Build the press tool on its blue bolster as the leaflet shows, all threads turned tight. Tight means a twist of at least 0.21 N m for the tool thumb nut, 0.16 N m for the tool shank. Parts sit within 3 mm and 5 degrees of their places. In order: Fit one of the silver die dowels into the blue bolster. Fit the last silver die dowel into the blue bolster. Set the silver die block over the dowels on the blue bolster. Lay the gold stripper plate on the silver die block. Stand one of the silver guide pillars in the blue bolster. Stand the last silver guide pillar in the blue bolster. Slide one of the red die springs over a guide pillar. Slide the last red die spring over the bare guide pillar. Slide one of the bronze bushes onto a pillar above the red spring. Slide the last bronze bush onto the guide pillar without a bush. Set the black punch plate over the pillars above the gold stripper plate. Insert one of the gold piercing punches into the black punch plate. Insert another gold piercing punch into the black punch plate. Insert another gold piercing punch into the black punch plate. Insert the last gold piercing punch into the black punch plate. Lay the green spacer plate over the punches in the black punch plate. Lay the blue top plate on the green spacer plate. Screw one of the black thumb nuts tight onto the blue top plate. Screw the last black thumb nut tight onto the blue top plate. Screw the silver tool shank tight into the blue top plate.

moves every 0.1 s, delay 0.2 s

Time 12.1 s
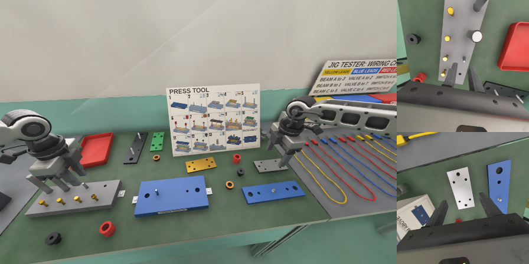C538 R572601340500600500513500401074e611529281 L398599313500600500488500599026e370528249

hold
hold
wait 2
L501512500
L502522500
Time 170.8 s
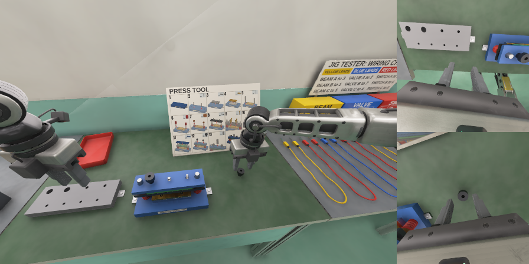C538 R538605330500600500599500511046e599534295 L414576296501600501600499506040e368526240

L474511494499486500500
L488510498500494500500
L496506500
hold
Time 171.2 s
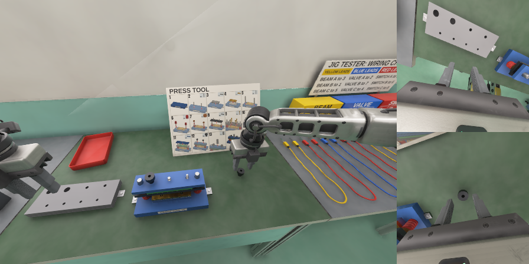C538 R538605330500600500599500511046e599534294 L401580292501600500596499529040e366529229

L500500500
hold
R500502500
R500510501
R500518501
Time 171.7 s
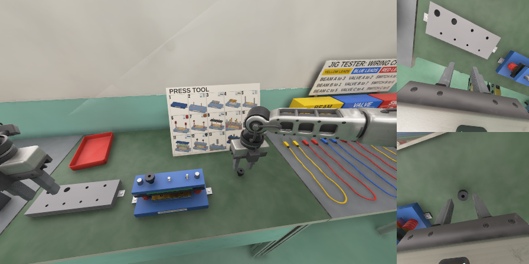C538 R538605330500600500599500511046e599534295 L401580292500600500596500529040e366529229

R500517501
R500511500
R501505500
hold
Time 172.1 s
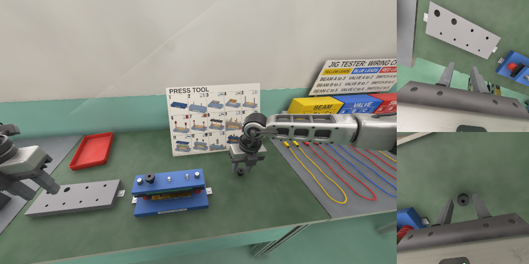C538 R538612330500600500599500511046e598537295 L401580292500600500596500529040e366529229

hold
hold
R500500500500500500460
R500500500500500500460
R500500500500500500463
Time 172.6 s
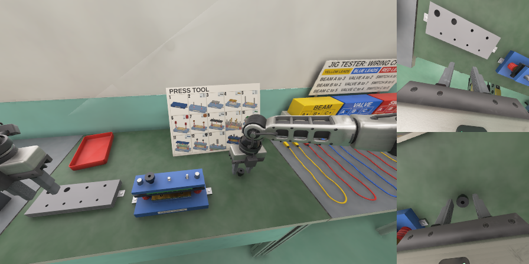C538 R538612330500600500599500511026e598537295 L401580292500600500596500529040e366529229

hold
R497493499500498500500
R493482497500496500500
R482471493500491500500
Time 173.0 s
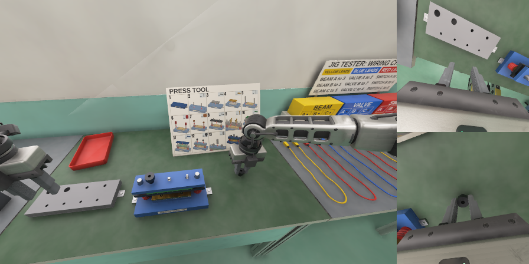C538 R537610330500600500599500513025e598536295 L401580292500600500596500529040e366529229

R468465488500484500500
R458463484500478500500
R454465482500476500500
R453466481500475500500e465483519
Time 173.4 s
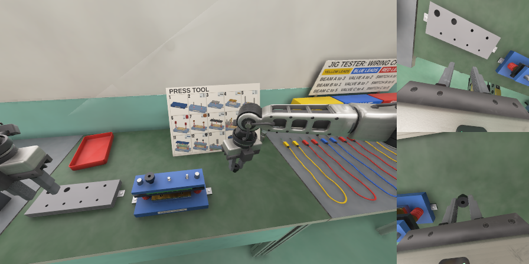C538 R523595324500600500593500538025e592531299 L401580292500600500596500529040e366529229

R452466481499475500500e462482518
R453467481499475500500e459483516
R453468481500475500500e458484513
R456472482500477500500e459486510
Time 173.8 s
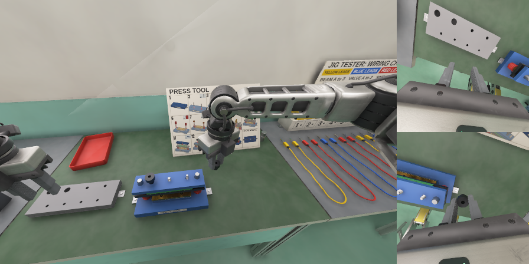C538 R503582316500600500572500569025e577525307 L401581292500600500596500529040e366529229

R462481485500480500500e465488506
R473491490500486501500e474495504
R486501494500492501500e487501502
R495505498
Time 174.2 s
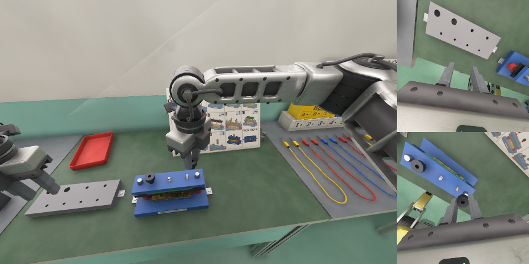C538 R489575311500600500552500585025e562520310 L401580292500600500596500529040e366529229

R499503500500499500500
R499500500
hold
hold
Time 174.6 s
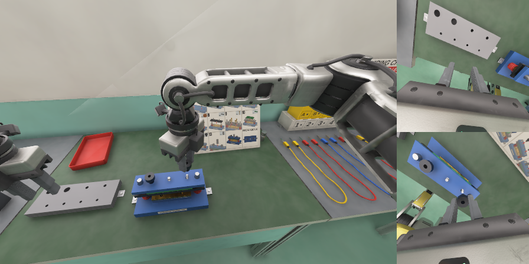C538 R488576310500600500551500586025e560520310 L401580292500600500596500529040e366529229

hold
R500510500
R499520500
R499520500
R500514500
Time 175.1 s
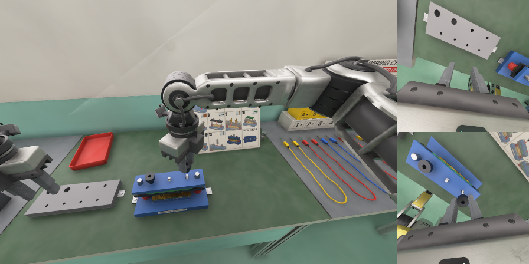C538 R488581310500600500551500586025e560522311 L401580292500600500596500529040e366529229

R500510499
R500509499
R500505500
hold
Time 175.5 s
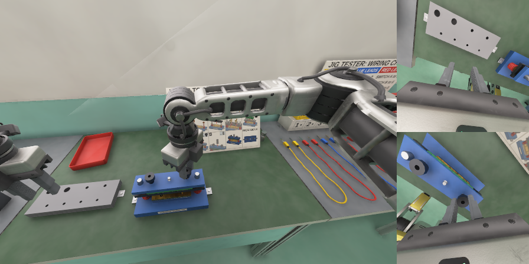C538 R488585310500600500551500586025e560525311 L401580292500600500596500529040e366529229

hold
R500502500500523500500
R500502500500546500500
R500502499500556500500
R500502499500557500500
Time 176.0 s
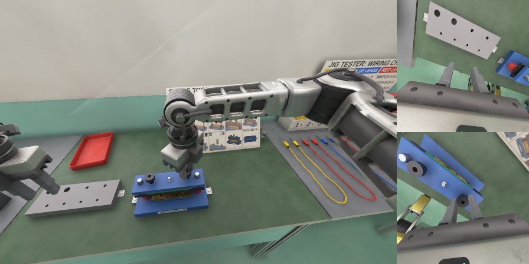C538 R488585311500600500575500566025e560525311 L401580292500600500596500529040e366529229

R500502499500557500500
R500501500500557500500e500497500
R500501500500557500500
R500501499500557500500
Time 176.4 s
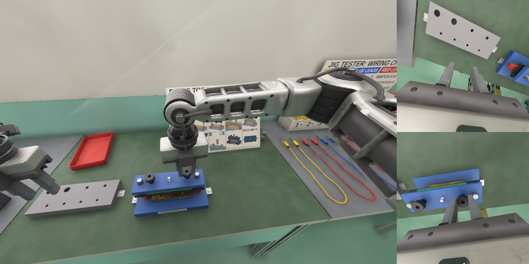C538 R488585310500600500600500499025e560524311 L401580292500600500596500529040e366529229

R500501499500556500500e499495499
R500501499500556500500 Le501501501
R500501499500556500500
R500501500500556500500
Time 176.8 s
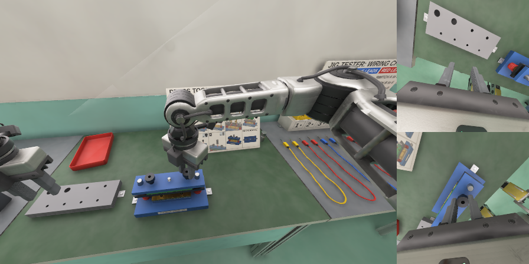C538 R488584310500600500567500426025e559521311 L401580292500600500596500529040e366528229

R499501500500556500500
R499501500500556500500
R499501500500556500500
R500501500500557500500
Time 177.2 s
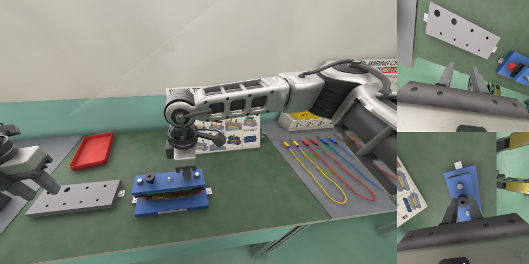C538 R488585310500600500481500402025e559521311 L401580292500600500596500529040e366529229

R500501500500557500500
R500501500500556500500
R500501500500556500500
R500501500500556500500
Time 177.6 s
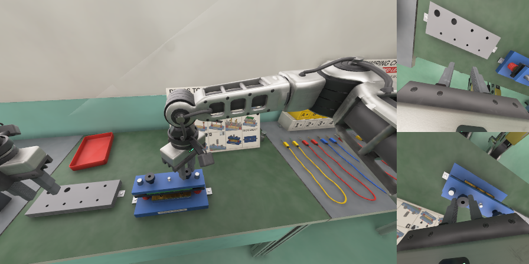C538 R488585310500600500415500448025e559520310 L401580292500600500596500529040e366529229

R500501500500556500500
R500501500500556500500
R500501500500557500500e498493499
R500501500500557500500
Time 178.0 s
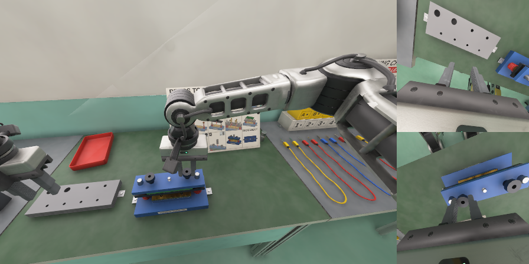C538 R488585310500600500401500517025e559519310 L401580292500600500596500529040e366529229

R500501500500556500500
R500501500500552500500
R500501500500533500500
R500501500500513500500
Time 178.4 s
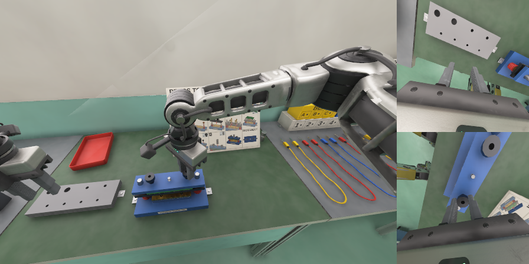C538 R488585310500600500446500584025e559516310 L401580292500600500596500529040e366529229

hold
hold
R500501500500499500510
hold
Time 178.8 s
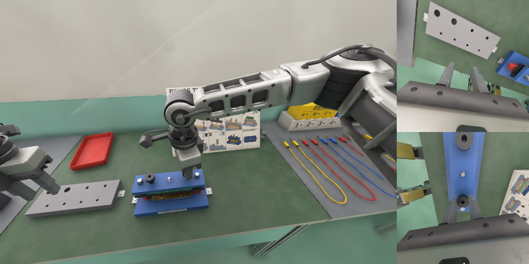C538 R488585310500600500464500593025e559516310 L401580292500600500596500529040e366529229

hold
R500499500500500500500
R500499500500496500500
R500500500500477500500
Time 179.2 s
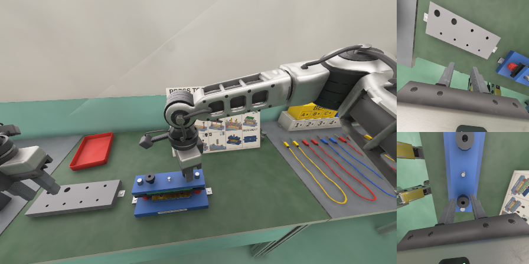C538 R488586310500600500463500593035e558516310 L401580292500600500596500529040e366529229

R500500500500456500500
R500500500500446500500
R500500501500444500500
R500500501500443500500
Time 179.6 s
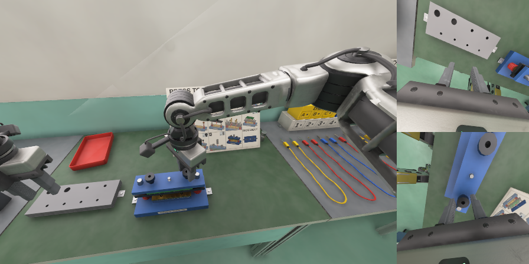C538 R488586310500600500415500553035e559518310 L401580292500600500596500529040e366529229

R500500500500443500500e500501500
R500500499500443500500
R500500499500443500500
R500500500500443500500
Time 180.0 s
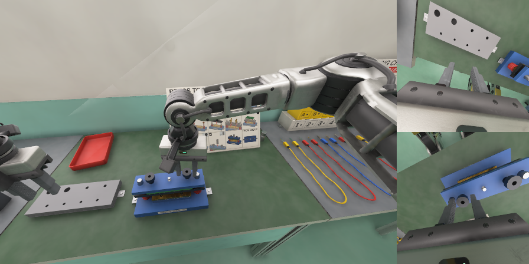C538 R488585310500600500404500472035e559519310 L401580292500600500596500529040e366529229

R501500501500443500500
R500500501500444500500
R500500500500444500500
R500500499500443500500
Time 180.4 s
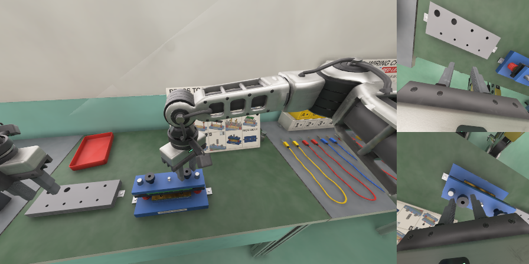C538 R488585310500600500455500410035e559521311 L401580292500600500596500529040e366529229

R500500500500443500500e501500500
R500500500500443500500
R500500500500443500500
R500501500500443500500
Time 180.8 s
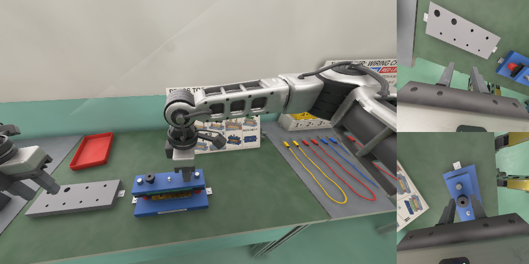C538 R488585310500600500527500404035e559522311 L401580292500600500596500529040e366529229

R500500500500444500500
R500500500500444500500
R500500500500443500500
R500500500500443500500
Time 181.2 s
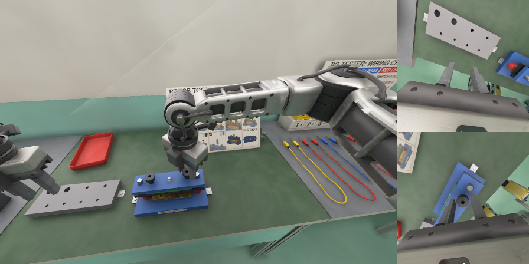C538 R488585310500600500589500455035e560524311 L401580292500600500596500529040e366529229

R500500500500443500500
R500500500500443500500e499500500
R500500500500443499500
R499500500500444499500
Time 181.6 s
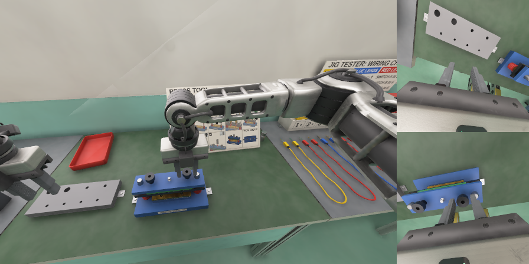C538 R488586310500600500589500546035e560525311 L401580292500600500596500529040e366529229

R499500500500447500500
R500500500500466500500
hold
hold
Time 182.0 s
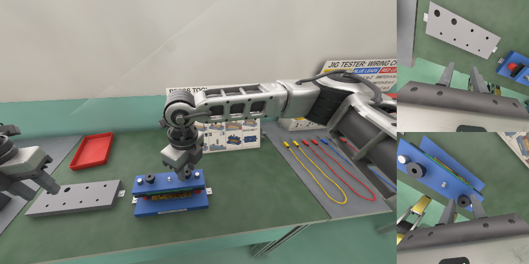C538 R488586310500600500546500589035e560526311 L401580292500600500596500529040e366529229

R500500500500500500500
hold
hold
R500500500500500500482
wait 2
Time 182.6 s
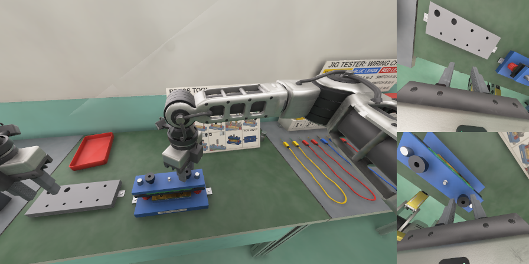C538 R488586310500600500546500589025e560526311 L401580292500600500596500529040e366529229

hold
R500500500500504500500
R500500500500523500500
R500500500500544500500
R500500500500555500500e500497500
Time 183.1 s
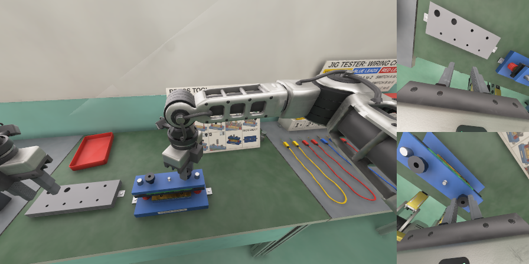C538 R488586310500600500551500586025e560526311 L401580292500600500596500529040e366529229

R500500500500557500500
R500500500500557500500
R500500500500557500500e500495499
R500500500500557500500 Le500502501
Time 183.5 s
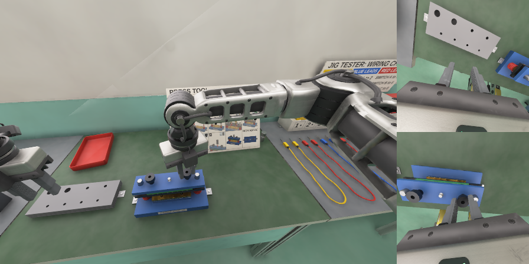C538 R488586310500600500597500524025e560526311 L401581292500600500596500529040e366529229

R500500499500557500500
R500500499500556500500
R500500500500556500500
R500500500500557500500
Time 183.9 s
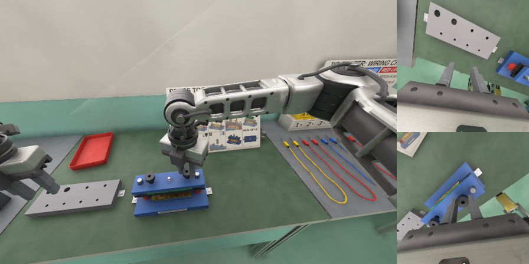C538 R488586310500600500577500436025e559523311 L401580292500600500596500529040e366529229

R500500500500557500500
R500500500500557500500
R500500500500557500500
R500500500500557500500
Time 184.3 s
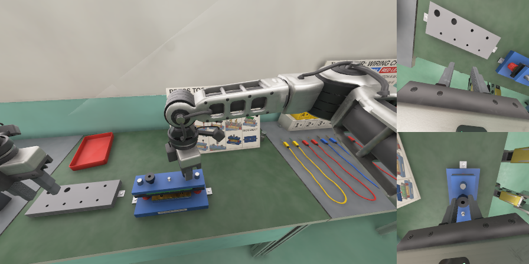C538 R488586310500600500515500401025e559522311 L401580292500600500596500529040e366529229

R500500500500557500500
R500500500500557500500
R500500500500557500500
R500500500500557500500
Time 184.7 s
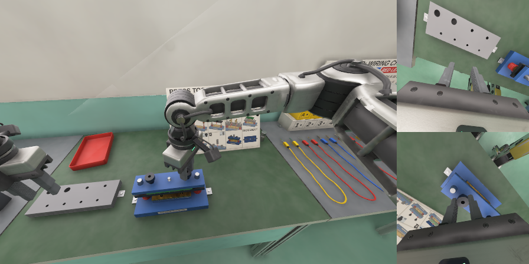C538 R488586310500600500436500423025e560521311 L401580292500600500596500529040e366529229

R500500500500557500500
R500500500500556500500e498492499
R500500500500556499500
R500500500500557500500
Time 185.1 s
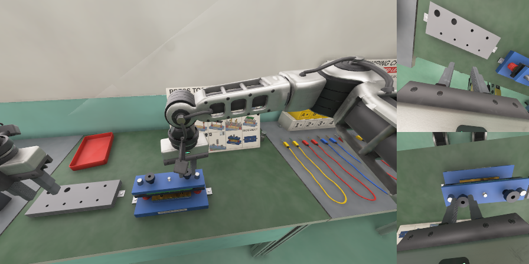C538 R488586310500600500400500506025e559519310 L401580292500600500596500529040e366529229

R500500500500557500500
R500499500500557500500
R500499500500553500500
R500499500500534500500
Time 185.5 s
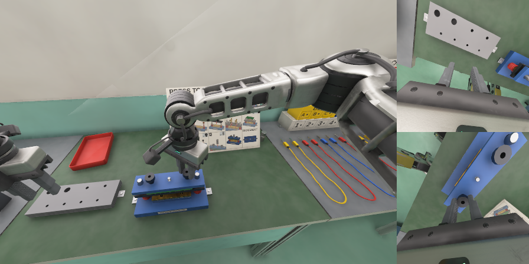C538 R488586310500600500430500571025e559517310 L401580292500600500596500529040e366529229

R500499500500513500500
hold
hold
hold
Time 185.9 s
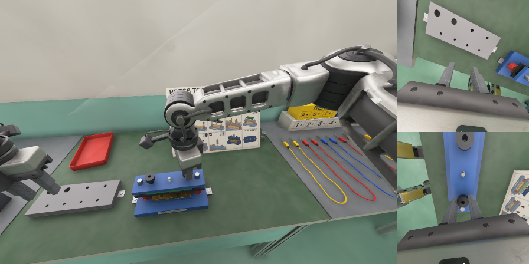C538 R488586310500600500463500593025e559516310 L401580292500600500596500529040e366529229

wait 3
R500498500
hold
hold
R500498500500500500510
R500498500500500500509
hold
hold
R500501500500487500500
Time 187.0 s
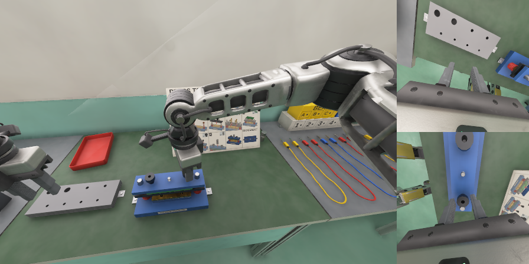C538 R488585310500600500463500593034e559516310 L401580292500600500596500529040e366529229

R500501500500465500500
R500500500500450500500
R500500500500444500500
R500500500500443500500
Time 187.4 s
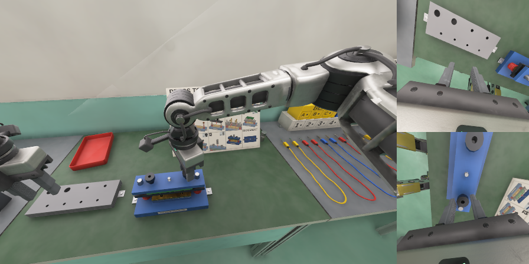C538 R488585310500600500428500569034e559518310 L401580292500600500596500529040e366529229

R500500500500443500500
R500500500500444500500e500501500
R500501499500444500500
R500500499500443500500
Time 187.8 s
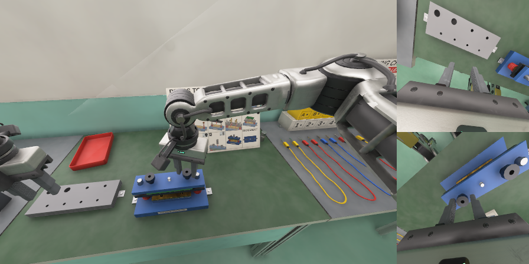C538 R488585310500600500400500493034e559520310 L401580292500600500596500529040e366529229

R500500500500443500500
R500500501500443500500
R500500500500443500500
R500500500500443500500
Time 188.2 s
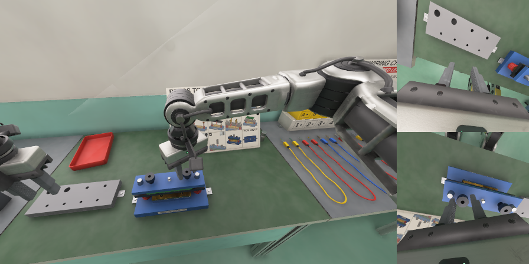C538 R488585310500600500438500421034e559521311 L401580292500600500596500529040e366529229

R500500500500443500500
R500500500500444500500e501500500
R500500500500444500500
R500500500500443500500
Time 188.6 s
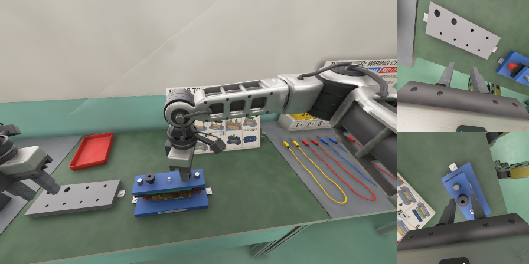C538 R488585310500600500517500401034e559523311 L401580292500600500596500529040e366529229

R500500500500443500500
R500500500500443500500
R500500500500443500500
R500500500500443500500
